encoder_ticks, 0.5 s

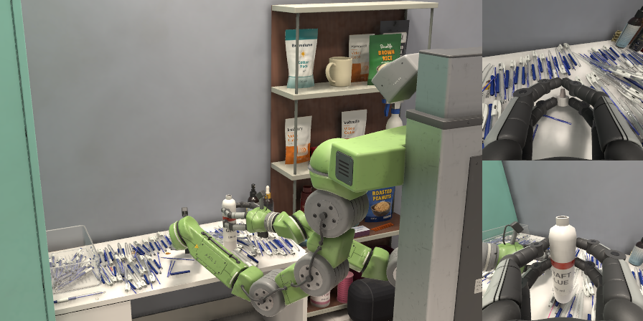R joints -48 -1 48 64 130 40 -64, 599 248 160, 89 45 -9, 46 -89 1, 34, tips 19 -24 146, 18 26 146, -18 25 146, -18 -24 146. L joints 30 12 29 73 68 -84 69, 689 362 52, 82 -28 -50, -31 -95 2, 0, tips 18 5 146, 18 -8 146, -18 -16 146, -18 17 147. Torso joints 172. Camera -1031 901 867, 88 -37 -29, -39 -92 -1
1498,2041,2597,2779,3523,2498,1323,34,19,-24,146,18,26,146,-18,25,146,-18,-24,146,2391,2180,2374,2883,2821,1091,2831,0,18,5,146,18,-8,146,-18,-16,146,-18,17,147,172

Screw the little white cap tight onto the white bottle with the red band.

1498,2041,2597,2779,3522,2498,1324,19,19,10,130,17,-22,118,-19,-22,118,-19,21,120,2426,2193,2240,2840,3067,1298,2462,0,18,1,145,18,-5,144,-18,-11,145,-18,12,145,172
